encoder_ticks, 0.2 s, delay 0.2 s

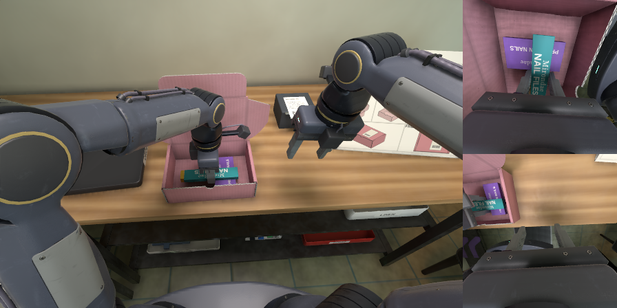R joints -25 -3 -5 101 -17 80 21, 368 -187 172, 14 9 -99, 2 -100 -9, 60. L joints -44 31 -17 95 -10 65 -55, 423 31 36, 0 0 -100, -100 -2 0, 34. Torso joints 329. Base. Camera 50 -5 540, 66 -4 -75, -5 -100 0
1759,2017,1994,3191,1852,2959,2288,60,1551,2403,1856,3131,1936,2785,1417,34,329,0,0,2048

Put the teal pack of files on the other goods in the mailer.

1759,2017,1994,3191,1852,2959,2288,60,1554,2401,1857,3130,1937,2787,1414,45,329,0,0,2048
